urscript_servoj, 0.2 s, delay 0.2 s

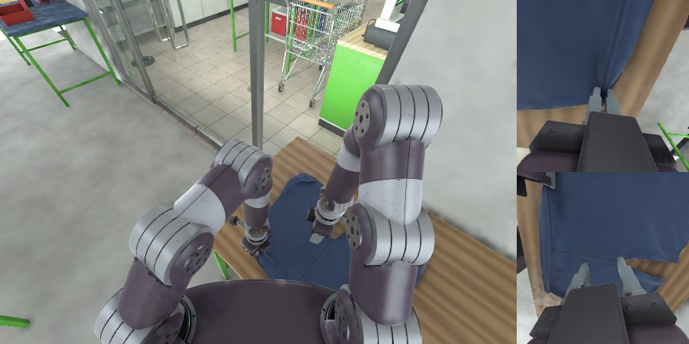R joints 0 39 -6 145 -19 -1 -50, 329 -190 345, 4 1 -100, 93 -36 4, 52. L joints -36 44 31 105 -41 0 -56, 312 4 231, 1 0 -100, -72 69 0, 11. Torso joints 779. Base. Head 0 52. Camera 18 -2 1048, 62 0 -79, 0 -100 0
servoj([0.0047, 0.6834, -0.1059, 2.5362, -0.3313, -0.0157, -0.8795]) # right
rq_move(114) # right
servoj([-0.6354, 0.7631, 0.5409, 1.8261, -0.7170, 0.0063, -0.9818]) # left
rq_move(225) # left
set_torso([0.779])
set_base([0.000, 0.000, 0.0000])
set_head([-0.0013, 0.9015])

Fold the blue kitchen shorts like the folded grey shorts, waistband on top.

servoj([0.0051, 0.6841, -0.1062, 2.5366, -0.3321, -0.0166, -0.8792]) # right
servoj([-0.6525, 0.7900, 0.4944, 1.8472, -0.7181, 0.0072, -0.9868]) # left
rq_move(239) # left
set_base([0.002, -0.004, 0.0289])
